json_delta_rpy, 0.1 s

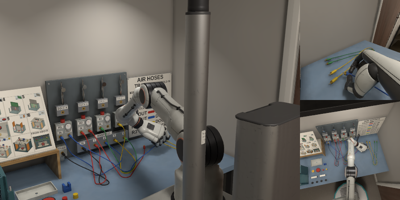R 722 -414 32, 31 -49 -81, -86 -51 -2, 0, tips 24 51 154, 26 79 156, 9 63 89, -14 59 80, -31 59 73. Base. Camera -507 652 689, 75 -61 -25, -63 -77 -1

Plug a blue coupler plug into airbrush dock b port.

{"arm": {"position": {"x": 3.1, "y": 12.2, "z": 13.6}, "rotation": {"roll": 0.1, "pitch": 0.5, "yaw": 3.0}, "thumb": {"thumb_x": 0.0, "thumb_y": 0.5, "thumb_z": -1.5}, "index": {"index_x": 0.3, "index_y": -1.8, "index_z": -0.9}}}
